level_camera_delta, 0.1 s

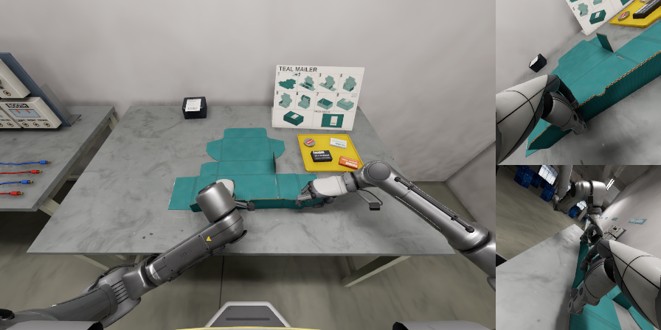R 204 613 342, -34 94 0, -94 -34 -2, 27, tips 15 20 122, 16 81 124, 6 47 80, -11 44 72. L -64 615 355, 0 100 1, 3 1 -100, 0, tips 18 -42 120, 20 -56 121, 7 -47 70, -11 -45 62. Base. Head 0 49. Camera 670, 0 75 66, 100 0 0

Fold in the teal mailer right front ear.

R501516534500500500501t500500500i500500500m500499500r500500500 L500510501499500500500t502479491i504518490m500499498r500499499 B500500500 E500500
